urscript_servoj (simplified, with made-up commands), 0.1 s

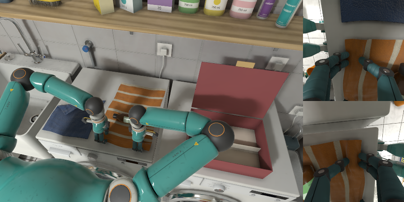R joints 132 81 -100 136 -79 73 81, 368 -190 16, -1 0 -100, -100 3 1, 21, tips 0 -18 145, 12 19 146, -12 20 146. L joints 130 42 -88 117 -78 77 99, 371 -10 17, -1 1 -100, 100 -2 -1, 22, tips 0 21 145, 12 -18 146, -12 -19 146. Torso joints 372. Base. Camera -37 -333 835, 63 14 -76, 21 -98 0
right: servoj([2.3011, 1.4181, -1.7436, 2.3789, -1.3755, 1.2729, 1.4050])
right: rq_move(213)
right: set_thumb([0.000, -0.018, 0.145])
right: set_index([0.012, 0.019, 0.146])
right: set_middle([-0.012, 0.020, 0.146])
left: servoj([2.2633, 0.7357, -1.5273, 2.0352, -1.3547, 1.3450, 1.7245])
left: rq_move(210)
left: set_thumb([0.000, 0.021, 0.145])
left: set_index([0.012, -0.018, 0.146])
left: set_middle([-0.012, -0.019, 0.146])
set_torso([0.372])
set_base([0.000, 0.000, 0.0000])

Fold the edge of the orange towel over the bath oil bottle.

right: servoj([2.2906, 1.4112, -1.7487, 2.3651, -1.3817, 1.2698, 1.3958])
right: rq_move(226)
right: set_thumb([0.000, -0.015, 0.146])
right: set_index([0.012, 0.014, 0.147])
right: set_middle([-0.012, 0.016, 0.147])
left: servoj([2.2556, 0.7328, -1.5325, 2.0217, -1.3588, 1.3442, 1.7127])
left: rq_move(225)
left: set_thumb([0.000, 0.017, 0.145])
left: set_index([0.012, -0.014, 0.146])
left: set_middle([-0.012, -0.015, 0.146])
